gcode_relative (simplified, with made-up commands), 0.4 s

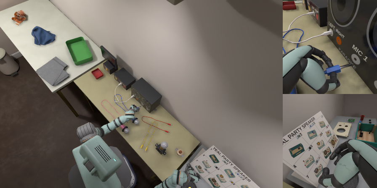R 534 -296 292, 66 30 -69, 26 -95 -17, 13, tips 14 21 90, 14 58 92, 5 36 63. L 487 367 35, 68 -12 -72, 9 -97 25, 4, tips 15 -25 91, 18 -46 92, 5 -38 52. Base. Camera 136 -146 1464, 28 39 -88, 86 -50 6

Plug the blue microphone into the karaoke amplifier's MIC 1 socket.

T1 G91 G1 X0.1 Y-0.3 Z-0.1 A0.0 B0.0 C0.0 S13.8
T2 G91 G1 X6.3 Y1.8 Z-4.2 A-0.6 B0.1 C7.4 S0.0
